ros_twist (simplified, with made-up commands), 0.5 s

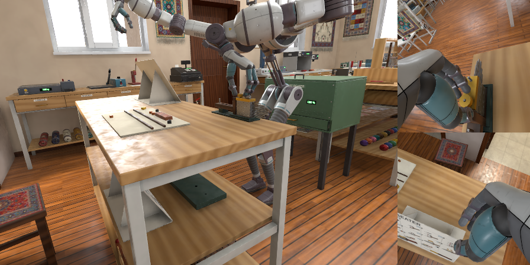R 853 -383 1299, -51 19 -84, 86 11 -50, 30, tips 21 33 153, 30 83 154, 6 83 154. L 577 515 927, 2 1 -100, 57 -82 0, 28, tips 21 -34 153, 34 -82 155, 9 -82 154. Camera 1108 1272 1034, -39 -88 -29, -91 42 -4

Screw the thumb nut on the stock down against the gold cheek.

right_twist: {linear: {x: 0.000, y: 0.000, z: 0.000}, angular: {x: 0.00, y: 0.00, z: 0.00}}
right_gripper: {position: 0.029}
right_thumb: {thumb_x: 0.000, thumb_y: 0.000, thumb_z: 0.000}
right_index: {index_x: 0.000, index_y: 0.000, index_z: 0.000}
right_middle: {middle_x: 0.000, middle_y: 0.000, middle_z: 0.000}
left_twist: {linear: {x: 0.001, y: 0.000, z: 0.000}, angular: {x: 0.00, y: 0.00, z: -0.07}}
left_gripper: {position: 0.005}
left_thumb: {thumb_x: 0.001, thumb_y: -0.014, thumb_z: -0.003}
left_index: {index_x: -0.002, index_y: 0.009, index_z: -0.002}
left_middle: {middle_x: 0.000, middle_y: 0.006, middle_z: -0.002}
